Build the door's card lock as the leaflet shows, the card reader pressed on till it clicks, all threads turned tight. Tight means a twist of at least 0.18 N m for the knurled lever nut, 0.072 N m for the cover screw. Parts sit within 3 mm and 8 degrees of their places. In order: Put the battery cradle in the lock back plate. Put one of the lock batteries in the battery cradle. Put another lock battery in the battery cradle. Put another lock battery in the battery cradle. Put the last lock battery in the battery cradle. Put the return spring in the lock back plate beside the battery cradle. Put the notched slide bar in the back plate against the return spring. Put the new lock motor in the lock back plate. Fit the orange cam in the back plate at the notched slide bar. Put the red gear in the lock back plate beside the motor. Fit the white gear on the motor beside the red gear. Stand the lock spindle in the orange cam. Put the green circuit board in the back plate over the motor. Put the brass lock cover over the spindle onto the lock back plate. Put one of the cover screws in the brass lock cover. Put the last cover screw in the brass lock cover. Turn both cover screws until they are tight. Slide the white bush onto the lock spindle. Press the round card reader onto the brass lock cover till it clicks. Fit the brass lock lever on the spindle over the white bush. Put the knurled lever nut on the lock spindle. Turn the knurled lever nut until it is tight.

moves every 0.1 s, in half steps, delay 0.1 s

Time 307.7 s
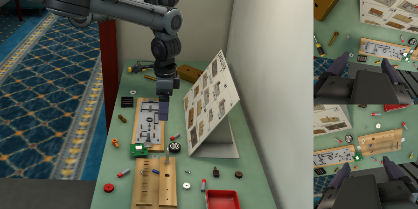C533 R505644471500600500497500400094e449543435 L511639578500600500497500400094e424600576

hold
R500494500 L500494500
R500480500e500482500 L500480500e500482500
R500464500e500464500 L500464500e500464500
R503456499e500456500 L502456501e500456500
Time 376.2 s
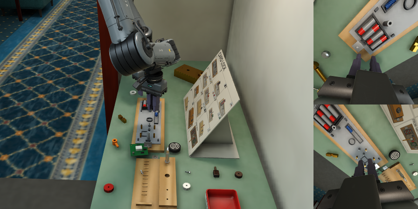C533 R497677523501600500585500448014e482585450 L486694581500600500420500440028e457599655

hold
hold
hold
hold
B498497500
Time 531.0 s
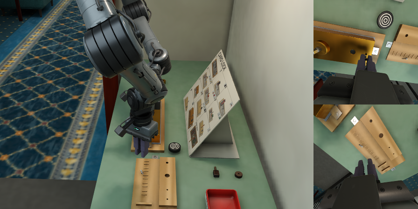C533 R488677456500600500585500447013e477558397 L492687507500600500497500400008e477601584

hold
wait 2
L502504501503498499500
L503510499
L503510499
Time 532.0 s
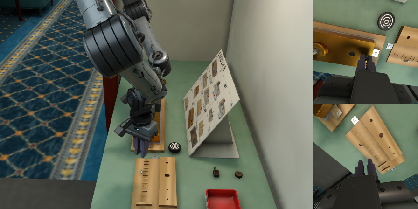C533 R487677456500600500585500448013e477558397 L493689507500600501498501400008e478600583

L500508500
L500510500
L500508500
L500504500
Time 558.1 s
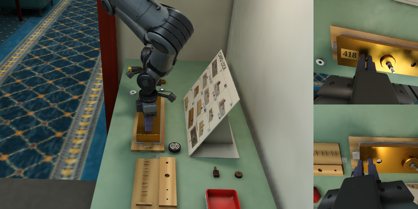C533 R492689507500600500482500598016e506570451 L494690556500600500497500400008e452600622

hold
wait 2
L500500500
hold
hold
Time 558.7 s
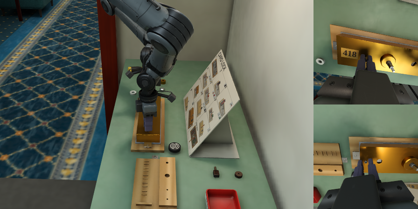C533 R492689506500600500482500598016e506570451 L494690556500600500497500400008e451600621

L502500501
L502504501499500502500
L502508501
L500512500
L500500500
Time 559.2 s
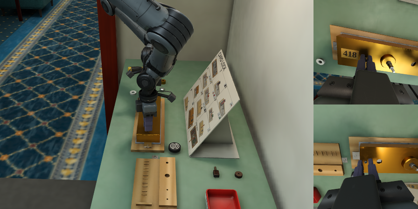C533 R492689506500600500482500598016e506570451 L494690556499600500496500400008e451600621

hold
hold
hold
hold
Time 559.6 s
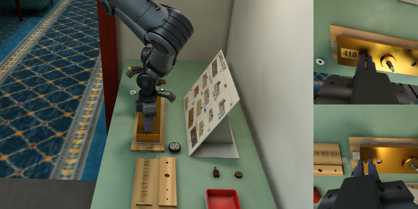C533 R492689506500600500482500598016e506570451 L494690556499600500497500400008e451600621

hold
L502500501
L504502500499500497500
L504504500
hold
L499502502
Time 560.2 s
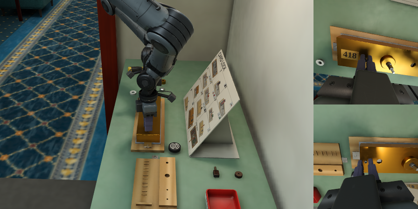C533 R492689506500600500482500598016e506570451 L494690556501600500497500400008e452600622

L498502504
L496502503
L495502502
L493502501
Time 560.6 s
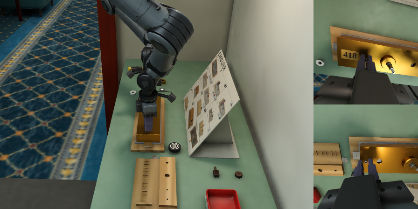C533 R492689506500600500482500598016e506570451 L494690556501600499497499400008e452599622

L494502499
L496502496
hold
L498504495
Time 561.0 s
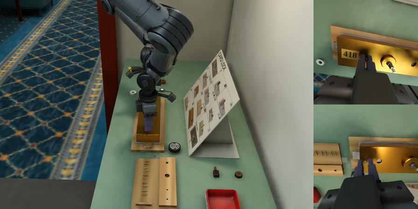C533 R492689507500600500482500598016e506570451 L494690556501600500497500400008e451599622

L500504496
L503504495
L504504497
hold
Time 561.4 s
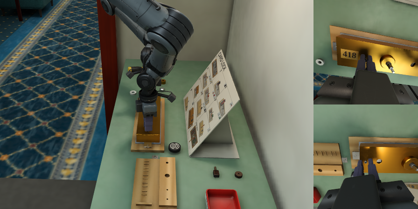C533 R492689506500600500482500598016e506570451 L494690556501600500497500400008e451600621

L504502502
L501504503
L499508502
L497510501
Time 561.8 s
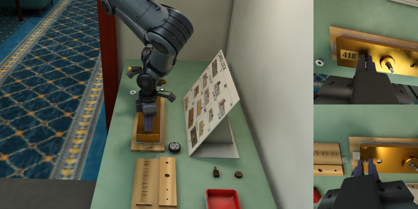C533 R492689506500600500482500598016e506570451 L495690556501600499497499400008e452600622

L496514503
L495516502
hold
hold
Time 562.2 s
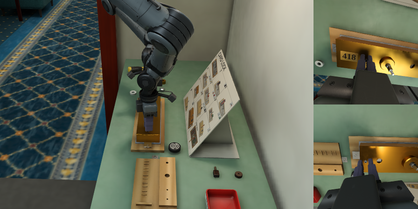C533 R493689506500600500482500598016e506570451 L495690556501600499497499400008e452599622

L490512502501500503500
hold
hold
L487506503
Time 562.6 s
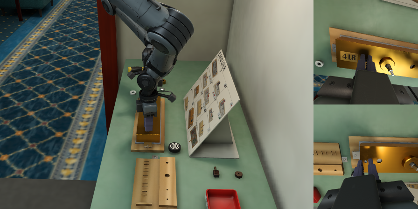C533 R493689506500600500482500598016e506570451 L496691556501600499497499400008e452600621

L486502502
L486500502
L488500501
hold
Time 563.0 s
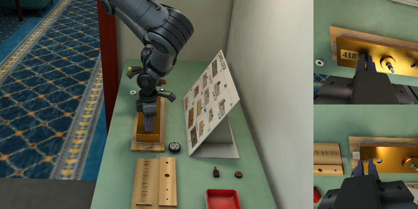C533 R492689506500600500482500598016e506570451 L494690556501600500497500400008e451600622

L496500500
hold
hold
hold
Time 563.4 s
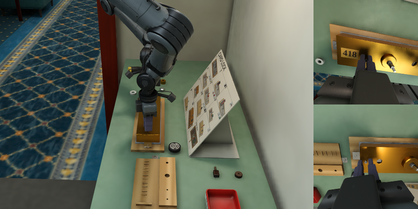C533 R492689506500600500482500598016e506570451 L493690556500600500497500400008e451600622

hold
L505500498
L510500498
L512500499
L511500501
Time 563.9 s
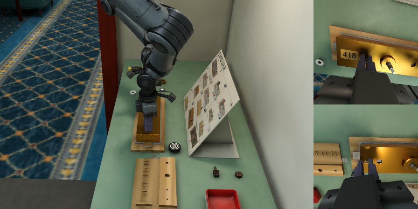C533 R492689506500600500482500598016e506570451 L494690556500600500497500400008e451600621

L509502500
L505504498
L503504499
L500504500
